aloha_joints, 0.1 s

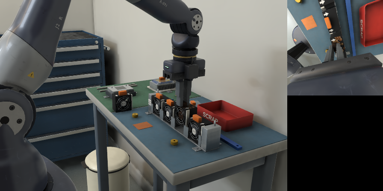R joints 6 37 79 0 64 -78, 540 -54 99, 0 -1 -100, 95 -31 0, 11. Torso joints 478. Base. Camera -90 -528 382, 67 67 -32, 71 -71 0
[0.111, 0.649, 1.385, -0.007, 1.110, -1.359, 0.10, 0.478, 0.000, 0.000, 0.000]

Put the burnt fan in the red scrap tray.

[0.112, 0.647, 1.382, -0.007, 1.115, -1.360, 0.00, 0.478, 0.000, 0.000, 0.000]
